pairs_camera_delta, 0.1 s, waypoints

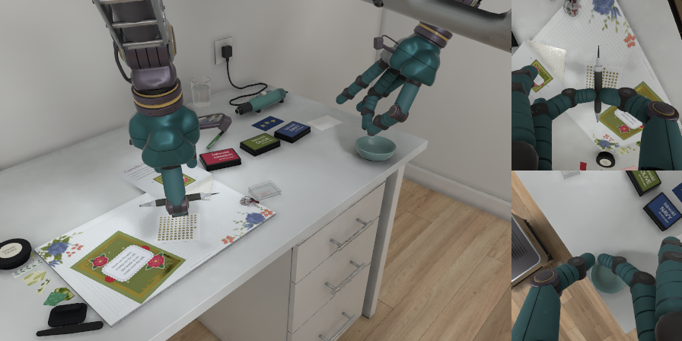R 298 -122 1170, -47 80 37, -20 -51 84, 4, tips 0 -18 231, 37 135 229, 0 14 234, -37 142 224. L -160 59 951, 3 75 66, 20 64 -74, 5, tips 0 20 208, 37 -125 233, 0 -14 211, -37 -124 232. Camera 1391, 0 -85 -52

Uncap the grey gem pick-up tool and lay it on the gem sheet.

R: position x=+25 y=-5 z=+23 rotation rx=+1.2 ry=+2.6 rz=-3.1 grip=-4 thumb thumb_x=+0 thumb_y=+19 thumb_z=-9 index index_x=+0 index_y=+7 index_z=-5 middle middle_x=+0 middle_y=-30 middle_z=-15 ring ring_x=+0 ring_y=+1 ring_z=-1 | L: position x=-3 y=+2 z=+2 rotation rx=+0.0 ry=-0.8 rz=+1.4 grip=-5 thumb thumb_x=+0 thumb_y=-8 thumb_z=-5 index index_x=+0 index_y=+0 index_z=+0 middle middle_x=+0 middle_y=+12 middle_z=-6 ring ring_x=+0 ring_y=+0 ring_z=+0
